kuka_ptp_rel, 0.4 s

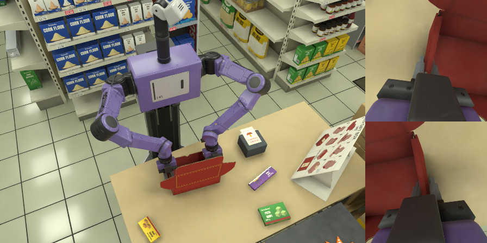R joints 104 24 38 121 -117 -61 136, 422 -122 823, 40 -2 -92, -6 -100 -1, 21. L joints 103 27 39 119 -118 -58 125, 437 122 824, 40 -2 -92, -6 -100 0, 14. Torso joints 797. Base. Camera 1141 -297 2181, -60 21 -77, 35 94 -1

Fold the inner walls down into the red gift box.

R: PTP_REL {A1 0.11, A2 0.03, A3 0.00, A4 0.10, A5 0.06, A6 -0.03, A7 0.00}
L: PTP_REL {A1 0.15, A2 -0.02, A3 -0.04, A4 0.10, A5 0.07, A6 0.01, A7 0.04}
L: GRIP(9.4)
SET_base({forward 0.0, left 0.0, turn_left 0.04})
